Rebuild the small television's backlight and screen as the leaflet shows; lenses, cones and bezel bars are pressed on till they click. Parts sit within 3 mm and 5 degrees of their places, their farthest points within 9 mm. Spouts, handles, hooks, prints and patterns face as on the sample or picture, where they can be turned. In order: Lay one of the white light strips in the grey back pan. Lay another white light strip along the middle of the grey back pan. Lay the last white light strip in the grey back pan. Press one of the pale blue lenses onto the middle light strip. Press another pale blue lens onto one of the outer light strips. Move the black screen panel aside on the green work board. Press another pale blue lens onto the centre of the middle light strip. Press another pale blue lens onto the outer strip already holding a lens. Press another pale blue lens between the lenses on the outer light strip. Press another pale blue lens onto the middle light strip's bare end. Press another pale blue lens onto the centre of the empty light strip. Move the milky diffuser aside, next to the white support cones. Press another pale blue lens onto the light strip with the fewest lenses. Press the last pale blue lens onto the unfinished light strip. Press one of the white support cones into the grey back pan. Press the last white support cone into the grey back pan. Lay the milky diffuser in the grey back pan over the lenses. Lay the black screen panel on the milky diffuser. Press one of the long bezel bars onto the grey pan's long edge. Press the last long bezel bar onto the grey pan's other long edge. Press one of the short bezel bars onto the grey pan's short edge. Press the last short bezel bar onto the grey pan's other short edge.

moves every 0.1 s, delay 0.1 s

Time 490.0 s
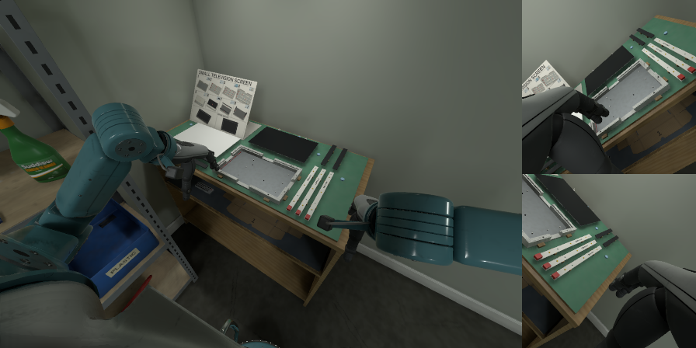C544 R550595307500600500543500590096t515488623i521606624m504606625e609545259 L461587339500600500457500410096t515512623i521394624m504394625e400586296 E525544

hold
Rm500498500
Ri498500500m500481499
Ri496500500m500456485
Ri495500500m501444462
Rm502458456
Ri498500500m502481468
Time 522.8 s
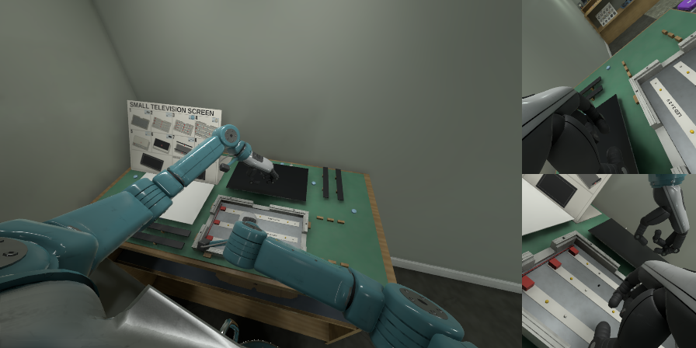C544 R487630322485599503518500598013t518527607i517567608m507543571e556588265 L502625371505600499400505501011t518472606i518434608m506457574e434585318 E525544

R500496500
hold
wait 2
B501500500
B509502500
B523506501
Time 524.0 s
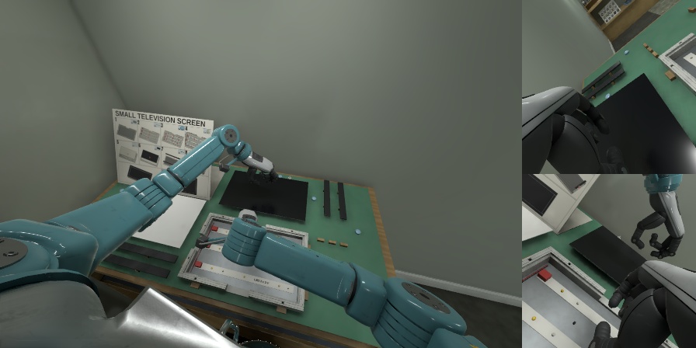C544 R487629322486599503518500598013t518527607i517567608m507543574e556587265 L502625371505600499400505501011t518472606i518434608m506457574e434585317 E525544

B520504500
hold
hold
hold
hold
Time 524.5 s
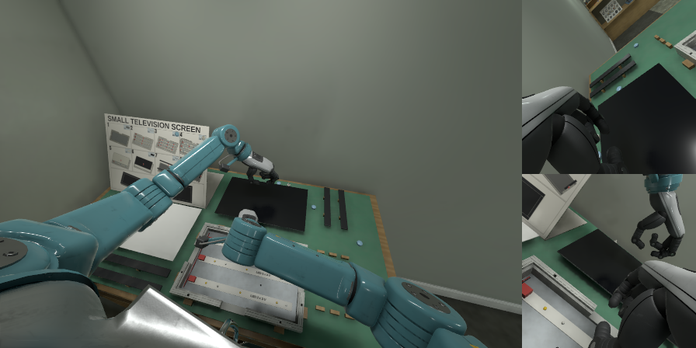C544 R487629322486599503518500598013t518527607i517567608m507543574e556587266 L502625371506600500400506501011t518472606i518434608m506457574e434585318 E525544

hold
hold
hold
R511501507500500499500t500501500i500499500
R523502514
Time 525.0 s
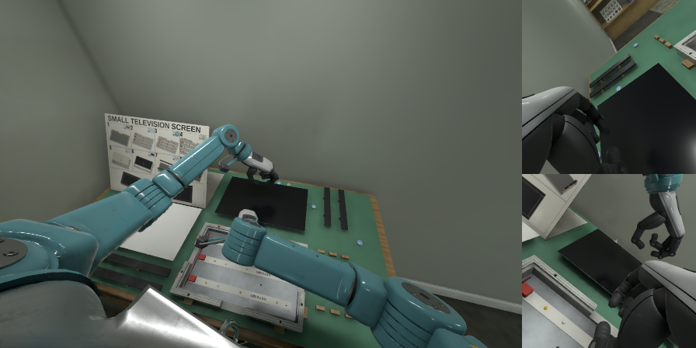C544 R488629323486599503518500598012t518527607i517567608m507543574e557587266 L502625371506600500400506501011t518472606i518434608m506457574e434585318 E525544

R536503522501499498500e528486508
R546504528501499497500e532482509
R552504532500499496500e531485505
R552504532500499496500e527490501
R552504531501499497500e524490500
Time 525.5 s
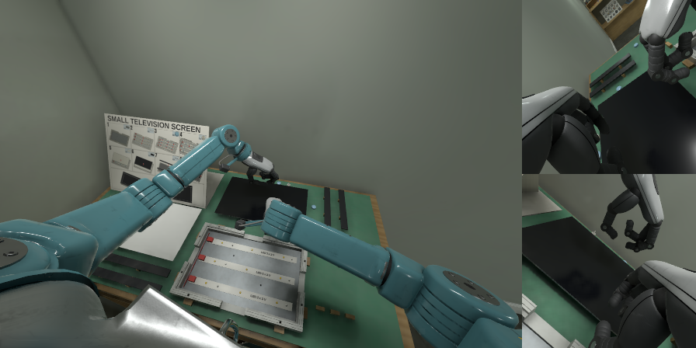C544 R512631338492600503516498599011t518528607i517566608m507543574e572580268 L502625371505600500400505501011t518472606i518434608m506457574e434585318 E525544

R552504532501500497500e520490500
R552504532501500496500e516489501
R551506531501499496500
R551509531501499496500
R547512528501499497500
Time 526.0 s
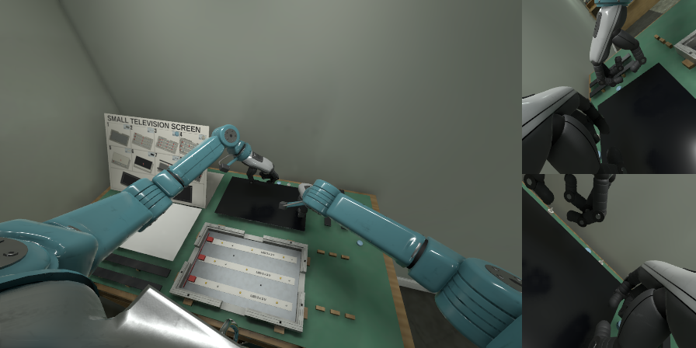C544 R542635356499600504515496599011t518528607i517566608m507543574e579575269 L502625371505600500400505501011t518472606i518434608m506457574e434585318 E525544

R536513522501500498500
R523512514501500498500
R511508507
hold
hold
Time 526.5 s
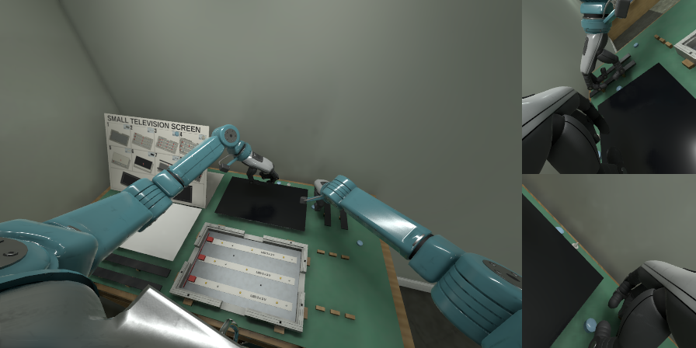C544 R551639361501600505514495599011t518528607i517566608m507543574e577575270 L502625371505600500400505501011t518472606i518434608m506457574e434585318 E525544

hold
hold
hold
R499500499
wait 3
R500507500
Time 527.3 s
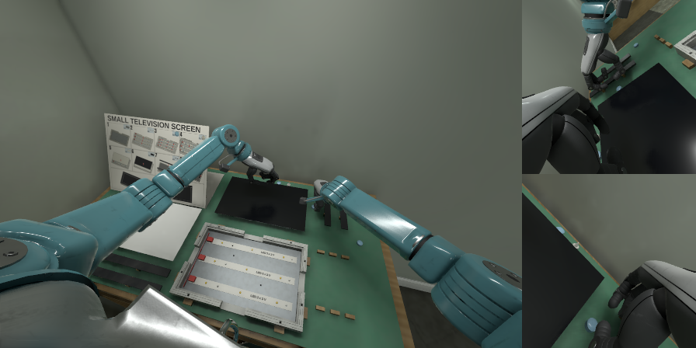C544 R550639361501600505514495599011t518528607i517566608m507543574e577575270 L502625371505600500400505501011t518472606i518434608m506457574e434585318 E525544

R500514499
R500517499
R500516500
R500513500
R500509500
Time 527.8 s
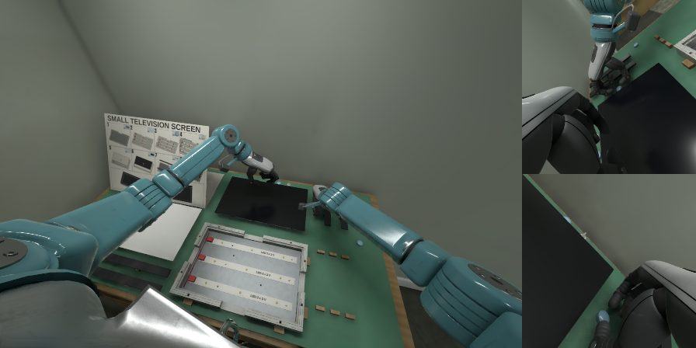C544 R551646361501600505514495599011t518528607i517566608m507543574e574578269 L502625371505600500400505501011t518472606i518434608m506457574e434585318 E525544

R500505500
hold
hold
R500501500t500502500i500497499
R500500500t501504500i501495499
Ri501495500
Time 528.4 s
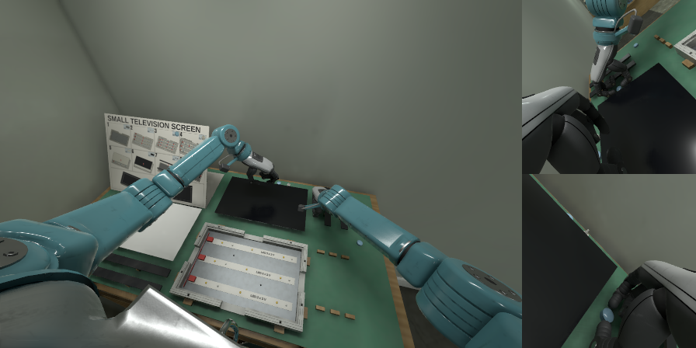C544 R550647361501600505514495599009t517530606i518564608m507543574e573578270 L502625371505600500400505501011t518472606i518434608m506457574e434585318 E525544

R500499500t500503500i500495500
R500493500t500502500i500495500
R500486499500499500500t500498500i500499500e510492501
R497477494500497500500t500500499i500498499m500500499
R492472486500495500500t501503498i501497498m500500497
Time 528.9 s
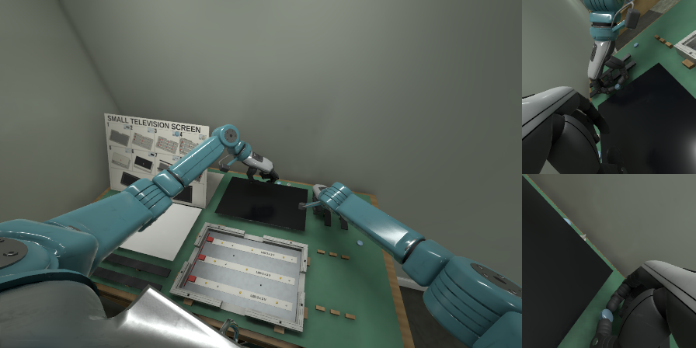C544 R550642360501600505512495599006t518530606i518560608m507543574e578576269 L502625371506600500400506501011t518472606i518434608m506457574e434585318 E525544

R483475471500490500500t501505497i501496497
R475482457500486500500m500500497
R470491449499484500500t500505498i501494498m500500497e529504481
R469497447499483500500m500500497e523504483
R469501447499483500500m500500497e518505484
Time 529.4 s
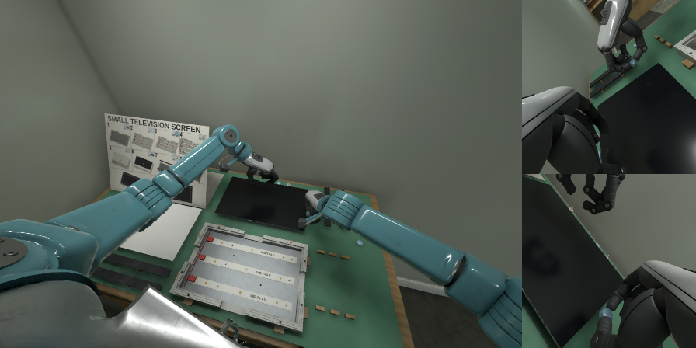C544 R537633338500600506488494599004t518533606i518560608m507543569e593577261 L502625371506600500400506501011t518472606i518434608m506457574e434585318 E525544

R468501447499483501500m500500497e514506485
R468501447499483501500e510506487
R469502447499483500500i501494497m500500497e507506489
R470506448499484500500e503508490
R472510453499485500500
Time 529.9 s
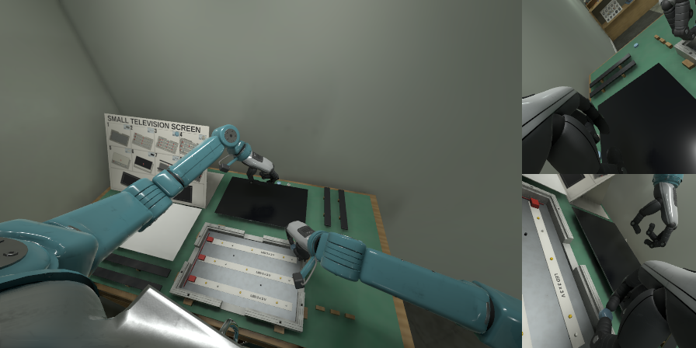C544 R521634311498600505459494591004t518533606i518559608m507543565e598580254 L502625371506600500400506501011t518472606i518434608m506457574e434585318 E525544

R479513464499488500500m500501498
R486513477499491500500
R493509488
hold
hold
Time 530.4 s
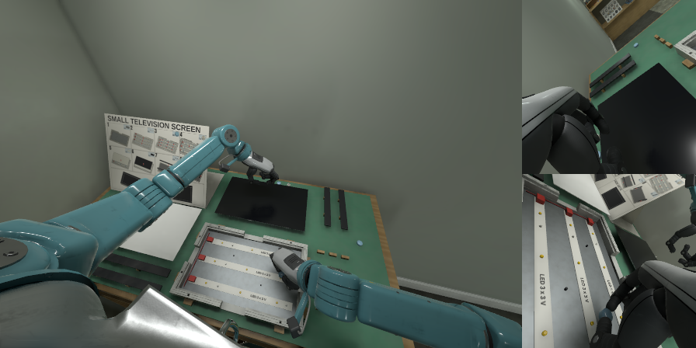C544 R514639299498600504448495585004t518533606i518559608m507544563e597584251 L502625371505600500400505501011t518472606i518434608m506457574e434585318 E525544

hold
hold
hold
R500500501
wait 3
R501509500t500507496i502491495m500501500
R501518500501499501500t500509495i502490494
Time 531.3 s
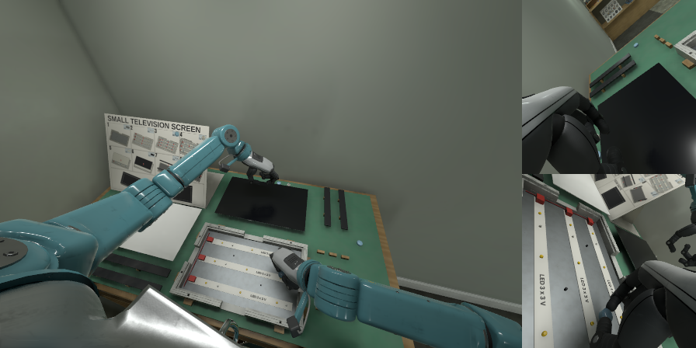C544 R515640300498600504448495585004t518533606i519559608m507544563e597585251 L502625371505600500400505501011t518472606i518434608m506457574e434585318 E525544

R501519500t500510495i502489494
R500513500500500500500
R500510500
R500510500
R501510500
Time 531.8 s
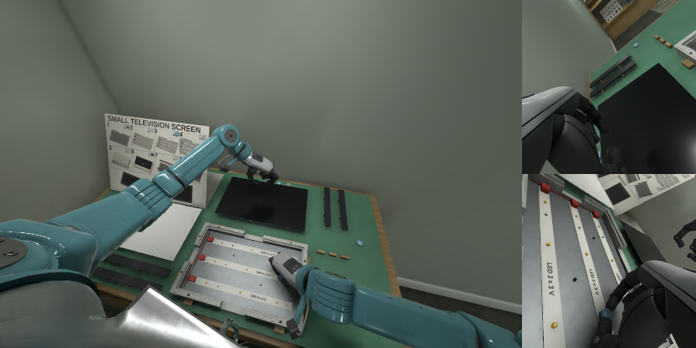C544 R514646300497600505447494585005t518533606i519560608m507545563e596587249 L502625371505600500400505501011t518472606i518434608m506457574e434585318 E525544

R501508500
R501504500e500499502
R501500500e501497503
R501499500
hold
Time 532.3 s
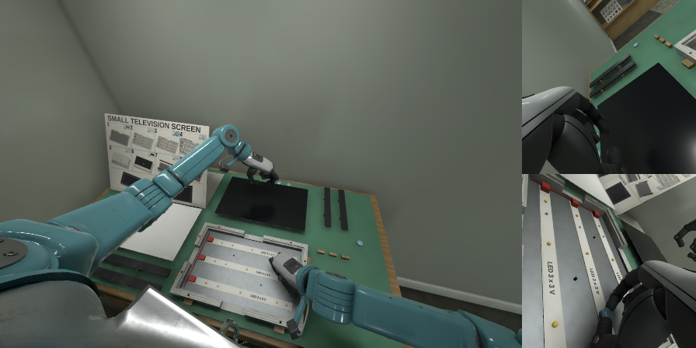C544 R515646300497600504447495585004t518533606i519560608m507545563e596587249 L502625371505600500400505501011t518472606i518434608m506457574e434585318 E525544

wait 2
Rt501508497i501491496
R500499500t500503499i500497499
Rt500499500i500501500
R501496500t500498500
R503486501t500497500i500502499
R508476503500499500500t500496500i500504500m500500501
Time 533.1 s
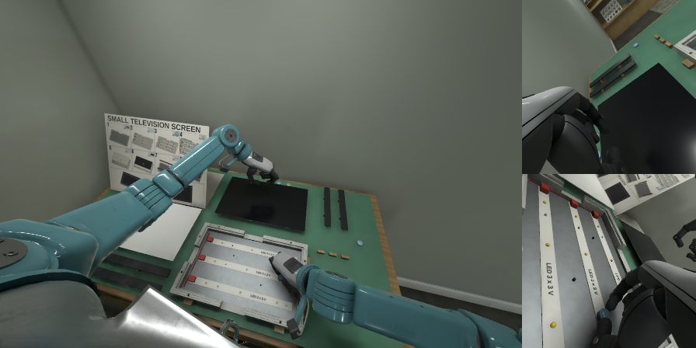C544 R515643300497600504447495585007t518531607i519561608m507545563e597585250 L502625371505600500400505501011t518472606i518434608m506457574e434585318 E525544

R524473510500496500500i499506500m500499505
R541477516500493500500i498504500m500499506
R554486521500492500500m500500506e535458494
R558494523500491500500m500500506
R559498524500491500500m500499505
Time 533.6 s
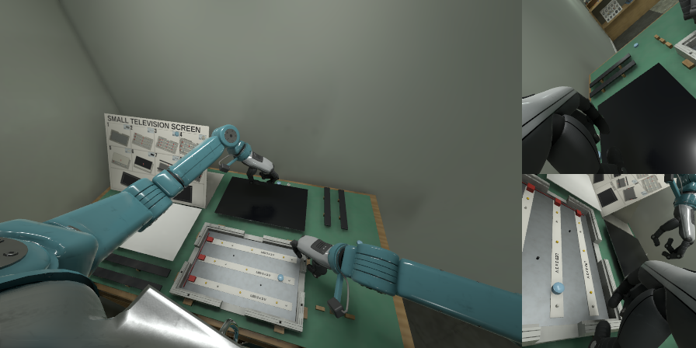C544 R540634309497600504436495577012t518528606i517566608m507544571e612568248 L502625371506600500400506501011t518472606i518434608m506457574e434585318 E525544

R558499523499491500500
R555500522499492500500
R552500522500493500500m499500501
R551503521500493500500
R552507521500492500500
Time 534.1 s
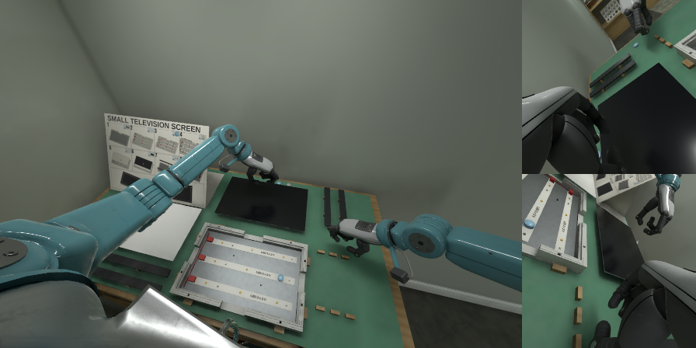C544 R566634320497600504428495569011t518528606i517566608m506543574e617555247 L502625371506600500400506501011t518472606i518434608m506457574e434585318 E525544

R545511517500492500500
R532513512501494500500
R518510507
R507505503
R501501501500499500500
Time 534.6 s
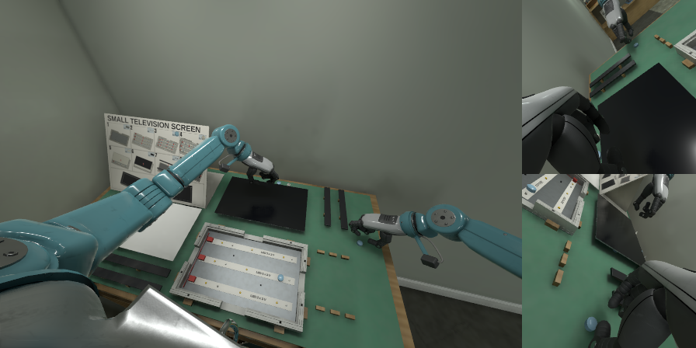C544 R581639326496600504422494563011t518528606i517566608m506543574e614564247 L502625371505600500400505501011t518472606i518434608m506457574e434585318 E525544

hold
hold
R499507499500500499500
R498514499
R499518499
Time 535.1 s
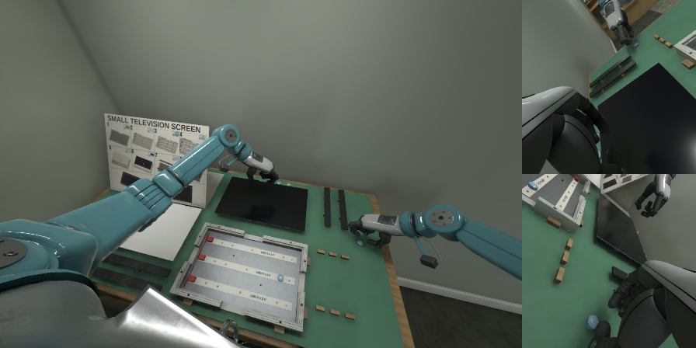C544 R580642326496600503421495562011t518528606i517566608m506543574e613566248 L502625371505600500400505501011t518472606i518434608m506457574e434585318 E525544

R500516500
R500513500
R500509501
R500505500
Rt499500500
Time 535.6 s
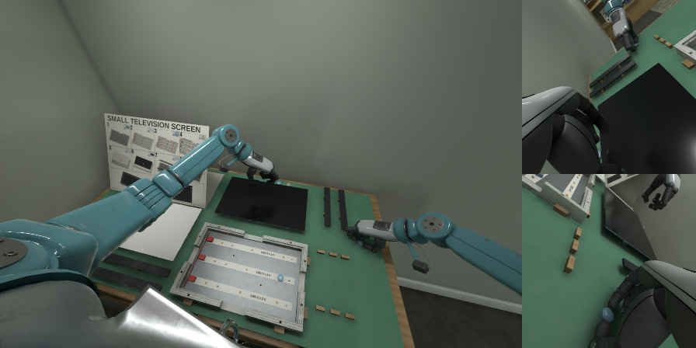C544 R580647326496600504422495562011t518528606i517566608m506543574e611570248 L502625371505600500400505501011t518472606i518434608m506457574e434585318 E525544

hold
Rt499499501
hold
R500501500t500504501i501495500
hold
R500500500i501495500
R499501500500500500500t500504500i500495500
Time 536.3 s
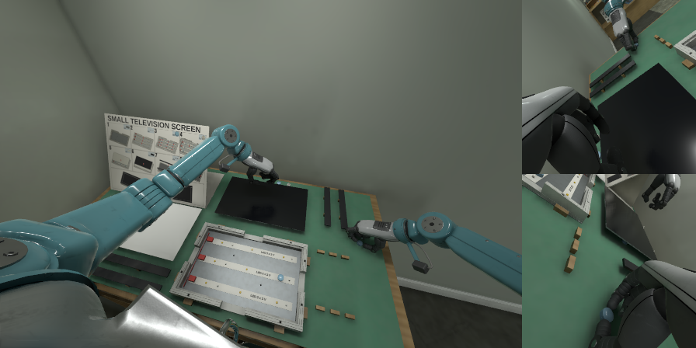C544 R580647326496600504422495562007t518531607i518561608m506543574e611569248 L502625371505600500400505501011t518472606i518434608m506457574e434585318 E525544

R500497500i500495500
R500490500t500499499i500499499
R495480499t500501498i500497497m500500499
R485472497500501500500t500502498m501500497e511477498
R470471495t500501499i500499499
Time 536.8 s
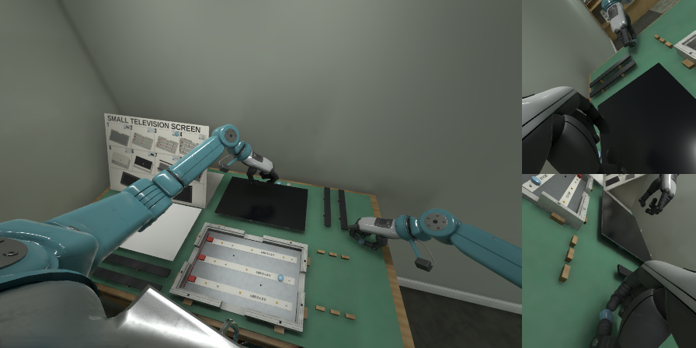C544 R577640325497600504422495562005t518531606i518559607m506543573e614564247 L502625371505600500400505501011t518472606i518434608m506457574e434585318 E525544

R453479492500502500500i500498499m500500497
R441489489499503500500t500501499m500500497
R437496489t500502499m500500497e488480523
R436499488500502501500i500497499m500500497e482486527
R436500488500503501500t501503499i501496498m500500497e480501522
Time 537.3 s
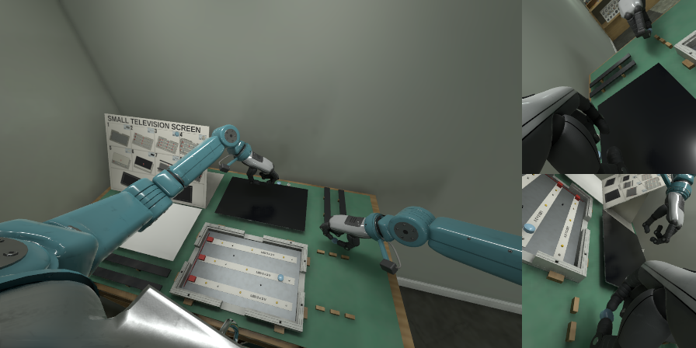C544 R545634319497600504424495565004t518532606i518560607m506543568e611553256 L502625371505600500400505501011t518472606i518434608m506457574e434585318 E525544

R437503488500503501500t500503499m500500497
R439507489500503501500t500504499i501493498m500500497
R449511491500503500500t500504498
R463513494500502500500m500501498
R479511497
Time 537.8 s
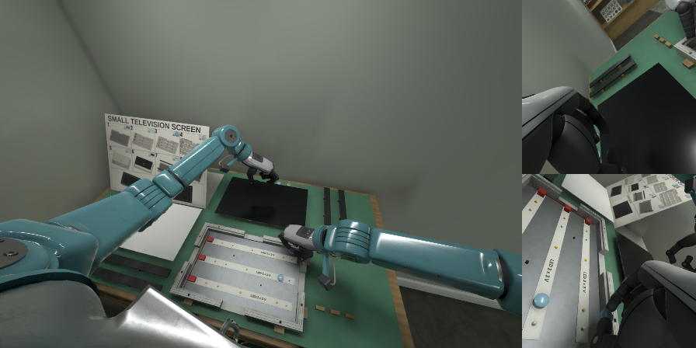C544 R520638315497600503427496568004t518532606i518559608m506544564e598566263 L502625371505600500400505501011t518472606i518434608m506457574e434585318 E525544

R492506499
R499502500
R500500500500501500500
hold
hold
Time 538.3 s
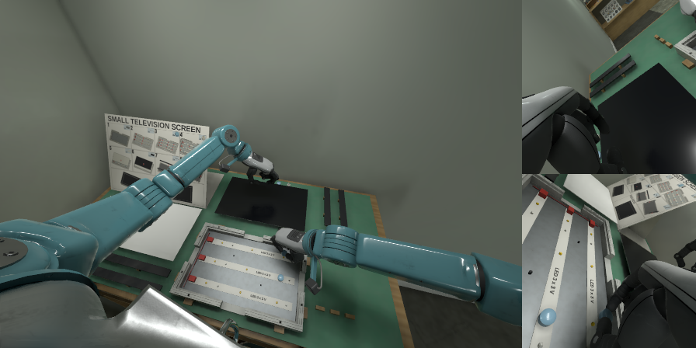C544 R517640314497600503428495569004t518532606i518559608m506544563e597569263 L502625371505600500400505501011t518472606i518434608m506457574e434585318 E525544

R501510500500499501500t500506497i502492496
R502518499t500509496i502490494m500501500
R501517499
R500512500t500510495i502488494m500501499
R500510500
